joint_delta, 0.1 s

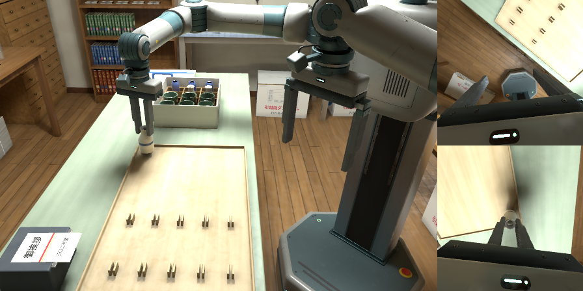R joints 92 63 -95 90 -89 87 2, 614 -484 96, 0 0 -100, 43 -90 0, 29. L joints 95 23 -73 104 -81 107 -97, 550 66 257, 0 0 -100, 0 -100 0, 128. Torso joints 655. Base. Camera 1094 366 632, -58 -62 -53, -73 68 0

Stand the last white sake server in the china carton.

R528499514497513540498490 B500500500
